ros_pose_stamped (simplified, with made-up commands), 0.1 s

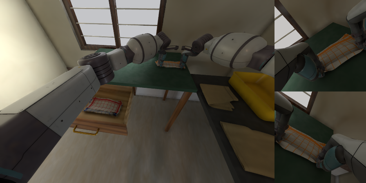R 1012 -290 821, 1 3 -100, 100 -7 0, 0, tips 21 50 154, 30 63 155, 6 63 154. L 1024 -112 821, 1 -4 -100, -100 7 -1, 0, tips 21 -47 154, 30 -64 155, 5 -61 154. Base. Head 7 46. Camera 256 10 1237, 69 8 -72, 12 -99 0
right_pose: {position: {x: 1.0125, y: -0.2901, z: 0.8214}, orientation: {x: -0.730, y: -0.683, z: -0.014, w: 0.010}}
right_gripper: {position: 0.0000}
right_thumb: {thumb_x: 0.0209, thumb_y: 0.0497, thumb_z: 0.1538}
right_index: {index_x: 0.0302, index_y: 0.0626, index_z: 0.1549}
right_middle: {middle_x: 0.0062, middle_y: 0.0631, middle_z: 0.1541}
left_pose: {position: {x: 1.0238, y: -0.1121, z: 0.8213}, orientation: {x: 0.680, y: -0.733, z: 0.019, w: 0.011}}
left_gripper: {position: 0.0000}
left_thumb: {thumb_x: 0.0214, thumb_y: -0.0470, thumb_z: 0.1539}
left_index: {index_x: 0.0299, index_y: -0.0644, index_z: 0.1555}
left_middle: {middle_x: 0.0055, middle_y: -0.0613, middle_z: 0.1538}
base: {forward: 0.0000, left: 0.0000, turn_left: 0.000}
head: {pan: 0.119, tilt: 0.800}

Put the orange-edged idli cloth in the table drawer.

right_pose: {position: {x: 1.0129, y: -0.2906, z: 0.8199}, orientation: {x: -0.730, y: -0.683, z: -0.013, w: 0.010}}
right_thumb: {thumb_x: 0.0239, thumb_y: 0.0737, thumb_z: 0.1449}
right_index: {index_x: 0.0290, index_y: 0.0467, index_z: 0.1480}
right_middle: {middle_x: 0.0067, middle_y: 0.0570, middle_z: 0.1512}
left_pose: {position: {x: 1.0242, y: -0.1119, z: 0.8200}, orientation: {x: 0.680, y: -0.733, z: 0.018, w: 0.011}}
left_thumb: {thumb_x: 0.0238, thumb_y: -0.0714, thumb_z: 0.1450}
left_index: {index_x: 0.0288, index_y: -0.0468, index_z: 0.1483}
left_middle: {middle_x: 0.0060, middle_y: -0.0553, middle_z: 0.1512}
